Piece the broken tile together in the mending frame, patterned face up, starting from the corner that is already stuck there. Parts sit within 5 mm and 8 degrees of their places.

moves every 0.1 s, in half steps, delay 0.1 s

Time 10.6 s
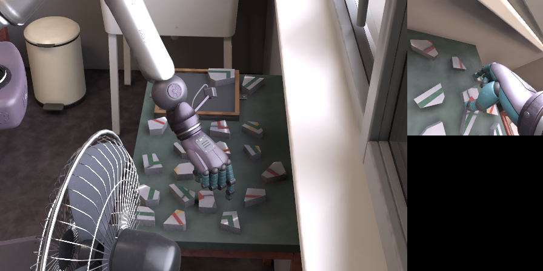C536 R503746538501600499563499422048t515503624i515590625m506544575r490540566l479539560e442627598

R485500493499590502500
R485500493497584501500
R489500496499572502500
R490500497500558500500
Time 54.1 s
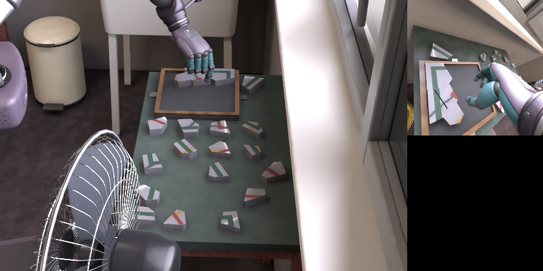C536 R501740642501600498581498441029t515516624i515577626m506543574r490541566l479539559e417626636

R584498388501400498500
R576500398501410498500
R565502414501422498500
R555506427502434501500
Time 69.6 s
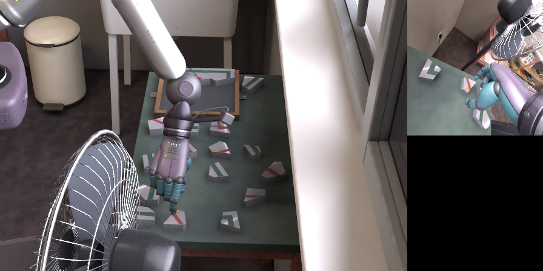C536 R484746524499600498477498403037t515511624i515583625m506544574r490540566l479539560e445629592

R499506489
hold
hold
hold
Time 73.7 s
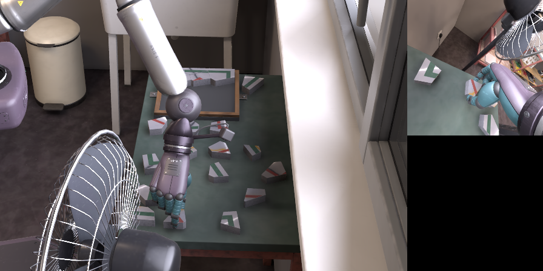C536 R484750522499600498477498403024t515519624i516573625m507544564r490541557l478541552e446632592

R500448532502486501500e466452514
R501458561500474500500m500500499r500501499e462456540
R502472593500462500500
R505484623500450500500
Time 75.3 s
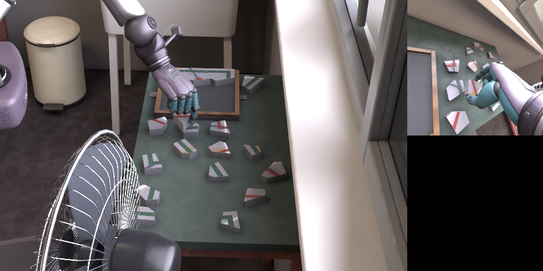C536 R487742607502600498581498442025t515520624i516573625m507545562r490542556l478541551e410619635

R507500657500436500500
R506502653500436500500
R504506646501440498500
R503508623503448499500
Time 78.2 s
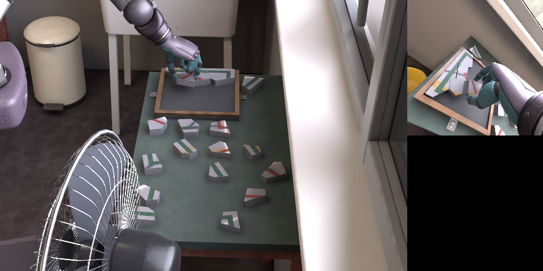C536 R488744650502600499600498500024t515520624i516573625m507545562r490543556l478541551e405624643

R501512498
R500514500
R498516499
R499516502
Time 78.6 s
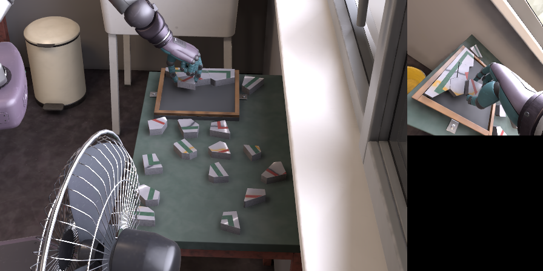C536 R489747650502600499600498500024t515520624i516573625m507545562r490543556l478541551e405627645

R498516499
R498514499
R498512499
R500508500
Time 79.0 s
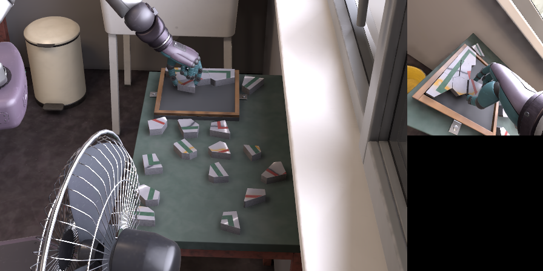C536 R488750651502600499600498500024t515520624i516573625m507545562r490543556l478541551e404630648

R500504500
R499500502
R500500500
hold
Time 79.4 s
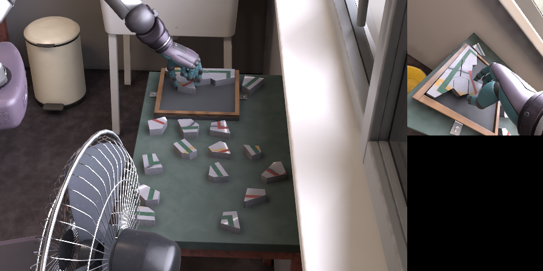C536 R489751651502600499600498500025t515520624i516573625m507545562r490543556l478541551e404631649

hold
R499500497
hold
hold
hold
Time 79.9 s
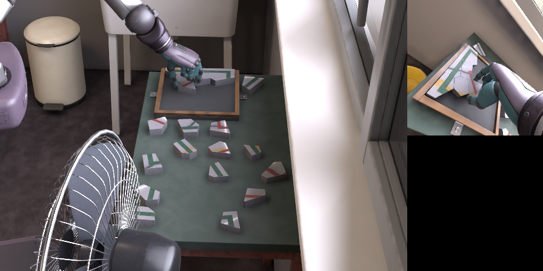C536 R489751651502600499600498500025t515519624i515574625m507545562r490543556l478541551e404631649

Rt501513498i501487498
Rt500504499i500496499
Rt500499500i500501500
Rt500497500i500503500
Rt500496500i500504500
hold
Ri500502500m500499503r500498502l500499502
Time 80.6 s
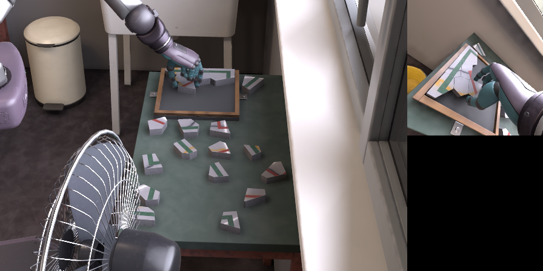C536 R489751651502600499600498500032t515515624i515578625m507545562r490543556l478541551e404631649

Ri500501500m500499506r500499503l500499503
R498496499i500501500m500500507r500500505l501497504
R498488499m500500506r500499506l501499505
R499474497m500500506r500499503
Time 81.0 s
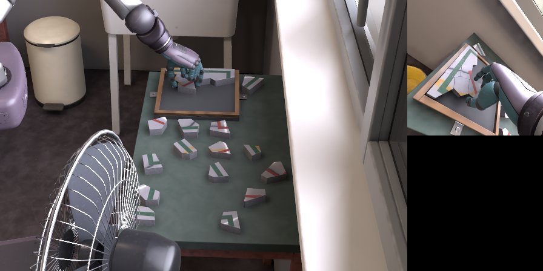C536 R489750651502600499600498500032t515514624i515579625m507544570r490541561l479539556e404631649

R502458492501502498500r500500502l500500503
R505448485501504498500r500500502
R514450469503508499500l500500502
R525458447504514499500r500500502
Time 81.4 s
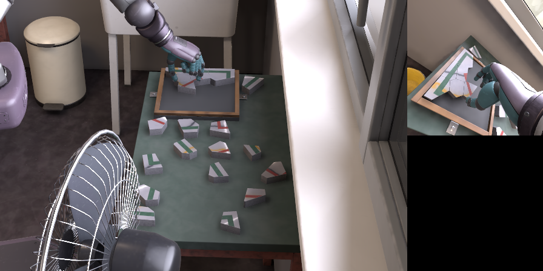C536 R490743650503600499600497498032t515514624i515579625m507544574r490541564l478539559e405624643

R544474415508524501500r500500502
R555488392511532499500
R565496374513536500500r500499501
R570498365513540498500
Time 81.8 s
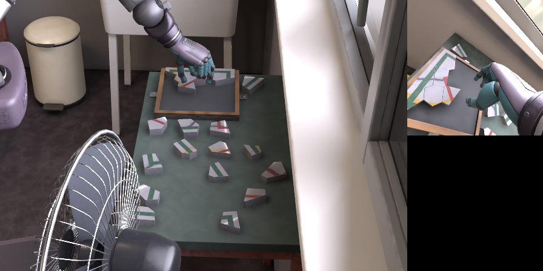C536 R498740634503600504598497482032t515514624i515579625m507544574r490541566l478539560e413621635

R573498362514540496500
R574498360514542496500
R572498359513540494500
R572498359513540494500e568512417
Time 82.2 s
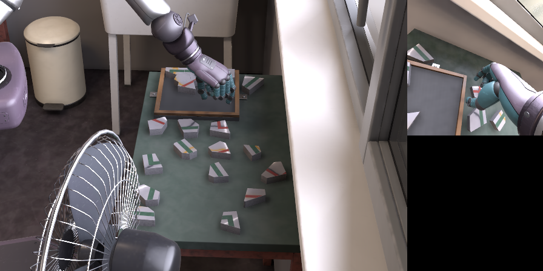C536 R512740612507599510591498459032t515514624i515579625m507544574r490540566l478539560e426622623

R571500361511540493500e565514414
R571500361511542493500
R571504361511542491500
R571508361511540491500
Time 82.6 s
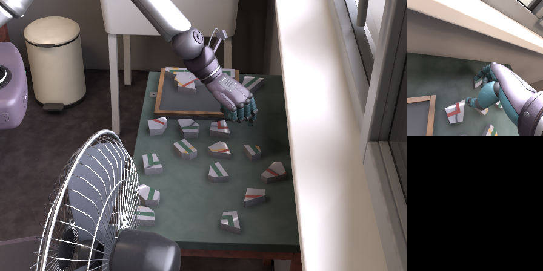C536 R524740589514598515579498439032t515514624i515579625m507544574r490540566l478539560e437625608

R568516364509540490500
R566522372509538490500
R554526391507532492500
R544526415505526491500
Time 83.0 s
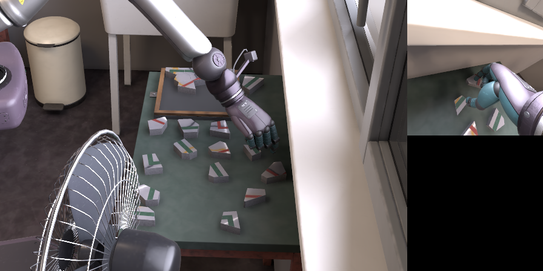C536 R536744568522596516564499423032t515514624i515579625m507544574r490540566l478539560e446632596

R526522443502516494500
R515516467501510496500
hold
R502502494
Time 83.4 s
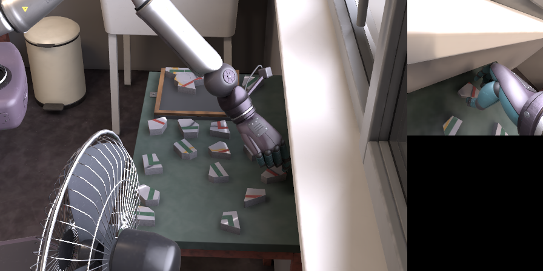C536 R541747560525595516557498418032t515514624i515579625m507544574r490540566l478539560e449637593

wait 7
R497498501
hold
hold
R497508501
R496520501
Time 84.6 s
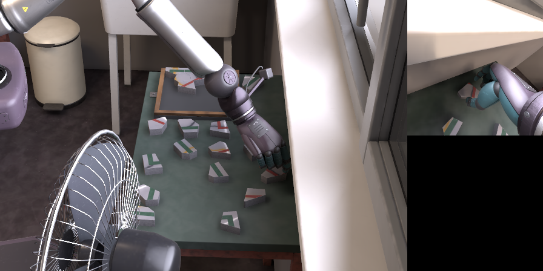C536 R541747560525595516557498418032t515514624i515579625m507544574r490540566l478539560e449638593

R496530501
R497532501
R497526501
R500516500
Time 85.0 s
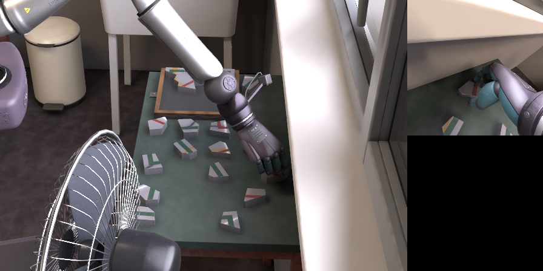C536 R540753560525595516557498418032t515514624i515579625m507544574r490540566l478539560e451642595

R498508499
hold
hold
hold
Rt500512500i500489500
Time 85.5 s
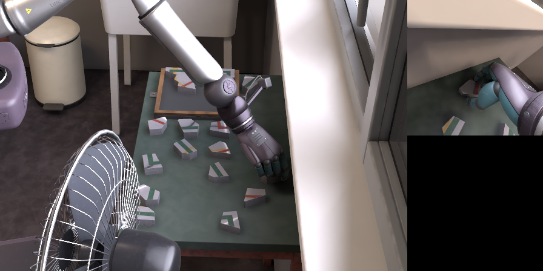C536 R540754560525595516557498418032t515514624i515579625m507544574r490540566l478539560e451643595

Rt500505500i500496500r500500499
R498500499t500503500i500497500r500501500
Ri500497500
Rt500506499i500492499m500500499r500500499l500500499
Rt501511498i501487497m500500497r500500497l501500497
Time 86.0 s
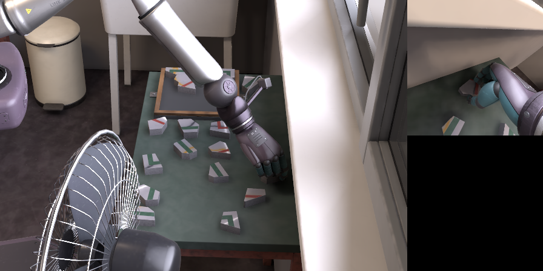C536 R540754560525595516557498418023t515520624i515572625m507544574r490541566l478539559e451643596

Rt501511498
Rt501512498i502488498m500500497r500500497l501501497
Rt501513498m500500497r500500497
Rm500500497l500500498
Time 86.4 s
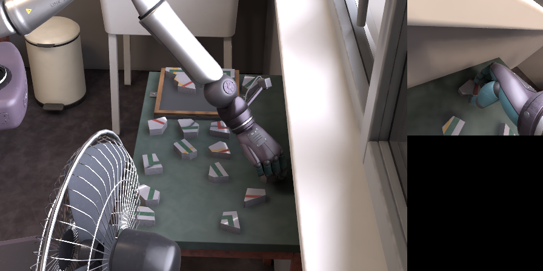C536 R540754560525595516557498418021t515521624i516571625m507544570r490540562l479540556e451643596

Ri501487497m500500497r500500497l500500498
Rm500500497l500500498
R498494499t501513497m500500497r500500497l500501498
R498486499i502486497m500500497l500501498
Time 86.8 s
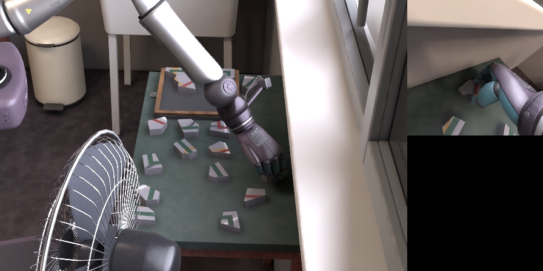C536 R540754561525595516557498418020t515522624i515571625m507544565r491540558l479541553e451643596

R498472499t501514497r499501498l500501498
R498458499m500501498e488468477
R496450505500494500500i502485496l500501499
R494446513500486500500t501516497i502484496r500501499
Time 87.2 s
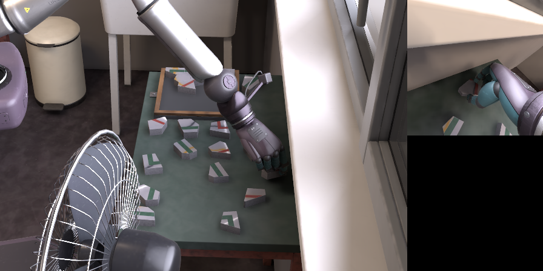C536 R540747561525595516559498419021t515522624i515570625m507545563r490541557l478542551e449638593

R487452527500470500500
R482464545500452500500r500502499
R473478565500432500500
R468490580502416501500
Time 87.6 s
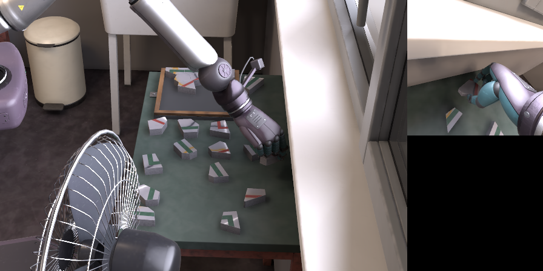C536 R538742567521596521575498434021t515522624i515570625m507545563r490543556l478542551e445630588

R468496582502414501500
R471498571503426499500
R477496558501440498500
R480496550501448498500
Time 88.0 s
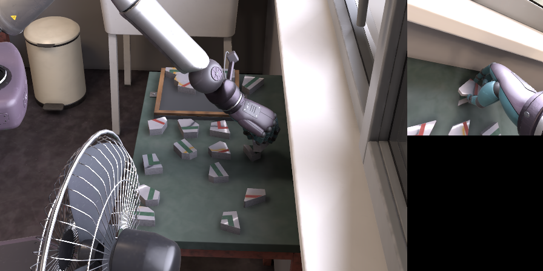C536 R532742581508596528597499477021t515522624i515570625m507545563r490543556l478542551e442628565

R482496551501448498500
R481494553503442499500e466614311
R479492560503436499500e470638337
R474492569502428501500e478660371
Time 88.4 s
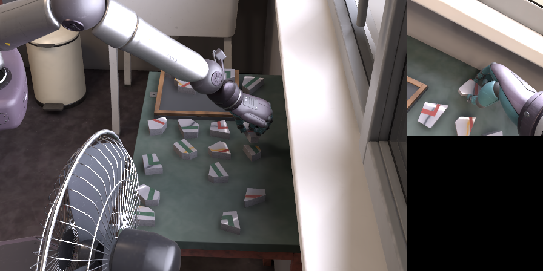C536 R529742589500596529600499505021t515522624i515570625m507545563r490543556l478542551e438643536

R471492583503416499500
R466492594503406499500
R464494600503400499500
R463494604503398499500
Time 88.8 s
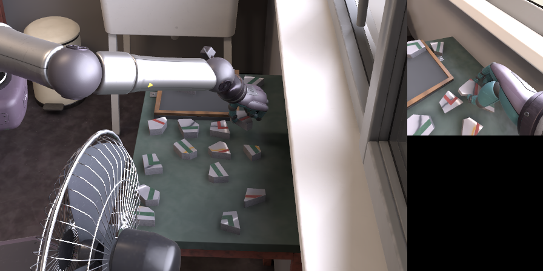C536 R523742603485596526585499553021t515522624i515570625m507545563r490543556l478542551e438669525

R462496606503396499500e557594571
R462498607503396499500e568572597
R460500605501398498500e572552617
R458500604500398500500e570534638
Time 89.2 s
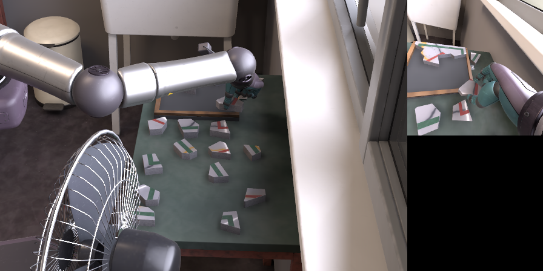C536 R516742620474595514541498591021t515522624i515570625m507545563r490543556l478542551e448682539

R458498606500398500500
R458502604500400500500
R459506602500402500500
R463506591500412500500t502517496
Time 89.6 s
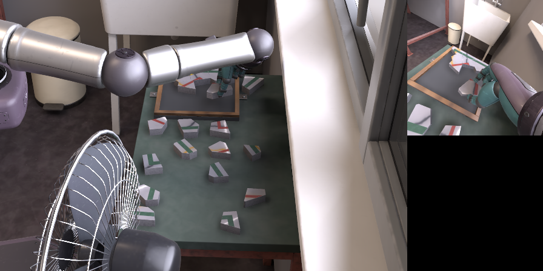C536 R510742637470595497484498599021t515522624i515570625m507545563r490543556l478542551e458685566

R468506576500426500500
R474504555500446500500
R483504532500466500500
R489502515500482500500
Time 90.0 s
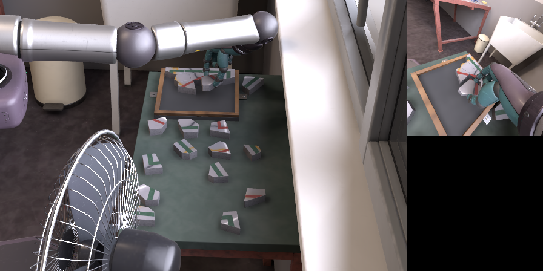C536 R505744648473595487450498586021t515522624i515570625m507545563r490543556l478542551e458685592

R494500505
hold
hold
hold
